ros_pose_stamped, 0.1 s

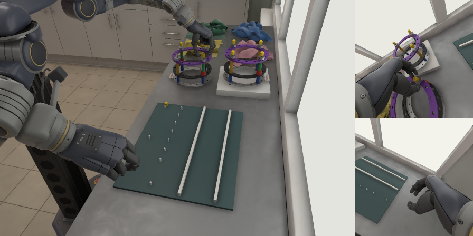R 378 -452 231, 3 34 -94, 100 -9 0, 24, tips 15 27 125, 24 66 125, 7 67 125, -10 40 66, -22 39 60. L 552 234 157, 0 0 -100, -100 -8 0, 25, tips 15 -27 124, 24 -67 125, 6 -67 126, -10 -41 63, -22 -40 55. Base. Camera 548 -823 641, -9 78 -62, 100 8 -4
right_pose: {position: {x: 0.3782, y: -0.4524, z: 0.2313}, orientation: {x: -0.727, y: -0.664, z: -0.128, w: 0.118}}
right_gripper: {position: 0.0240}
right_thumb: {thumb_x: 0.0148, thumb_y: 0.0273, thumb_z: 0.1245}
right_index: {index_x: 0.0237, index_y: 0.0661, index_z: 0.1252}
right_middle: {middle_x: 0.0066, middle_y: 0.0665, middle_z: 0.1253}
right_ring: {ring_x: -0.0098, ring_y: 0.0399, ring_z: 0.0658}
right_little: {little_x: -0.0216, little_y: 0.0389, little_z: 0.0597}
left_pose: {position: {x: 0.5518, y: 0.2335, z: 0.1567}, orientation: {x: 0.735, y: -0.678, z: 0.002, w: 0.001}}
left_gripper: {position: 0.0252}
left_thumb: {thumb_x: 0.0146, thumb_y: -0.0268, thumb_z: 0.1244}
left_index: {index_x: 0.0240, index_y: -0.0667, index_z: 0.1251}
left_middle: {middle_x: 0.0058, middle_y: -0.0673, middle_z: 0.1257}
left_ring: {ring_x: -0.0099, ring_y: -0.0406, ring_z: 0.0626}
left_little: {little_x: -0.0220, little_y: -0.0400, little_z: 0.0553}
base: {forward: 0.0000, left: 0.0000, turn_left: 0.000}

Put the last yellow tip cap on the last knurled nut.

right_pose: {position: {x: 0.3781, y: -0.4522, z: 0.2314}, orientation: {x: -0.727, y: -0.664, z: -0.128, w: 0.117}}
right_gripper: {position: 0.0244}
right_thumb: {thumb_x: 0.0148, thumb_y: 0.0269, thumb_z: 0.1240}
right_index: {index_x: 0.0236, index_y: 0.0667, index_z: 0.1250}
right_middle: {middle_x: 0.0062, middle_y: 0.0670, middle_z: 0.1252}
right_ring: {ring_x: -0.0099, ring_y: 0.0399, ring_z: 0.0657}
right_little: {little_x: -0.0214, little_y: 0.0388, little_z: 0.0597}
left_pose: {position: {x: 0.5511, y: 0.2336, z: 0.1571}, orientation: {x: 0.735, y: -0.678, z: 0.002, w: 0.001}}
left_gripper: {position: 0.0253}
left_thumb: {thumb_x: 0.0148, thumb_y: -0.0264, thumb_z: 0.1244}
left_index: {index_x: 0.0240, index_y: -0.0672, index_z: 0.1250}
left_middle: {middle_x: 0.0066, middle_y: -0.0666, middle_z: 0.1256}
left_ring: {ring_x: -0.0099, ring_y: -0.0406, ring_z: 0.0646}
left_little: {little_x: -0.0217, little_y: -0.0396, little_z: 0.0561}
